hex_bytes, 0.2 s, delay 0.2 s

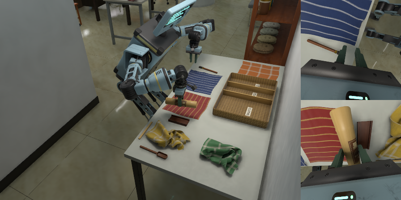R 124 922 1191, 1 100 0, -31 1 -95, 44. L 274 928 1718, 0 100 0, -88 0 47, 27. Base. Camera 1825, -4 60 80, 100 7 0

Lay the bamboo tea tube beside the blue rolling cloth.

85D65B78E7FF7F267DA597CC812813800800800C84800800800
